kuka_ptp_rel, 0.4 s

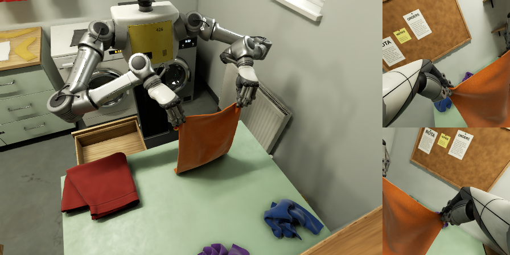R joints 60 44 -48 129 27 -84 74, 645 -51 1190, 36 24 -90, 90 16 40, 0, tips 18 49 134, 26 57 137, 6 53 136, -11 51 132. L joints 46 65 -35 131 39 -66 64, 648 209 1191, 36 -24 -90, -90 16 -40, 0, tips 17 -43 134, 27 -55 136, 7 -53 136, -11 -51 132. Torso joints 780. Base. Camera 1134 -241 1748, -59 29 -75, 39 92 5

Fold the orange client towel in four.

R: PTP_REL {A1 0.06, A2 -1.34, A3 -1.54, A4 -9.02, A5 0.76, A6 6.77, A7 -2.80}
R: GRIP(0.5)
L: PTP_REL {A1 2.08, A2 -4.15, A3 -3.07, A4 -9.03, A5 0.95, A6 3.03, A7 -4.58}
L: SET_thumb({thumb_x 0.0, thumb_y 0.0, thumb_z 0.5})
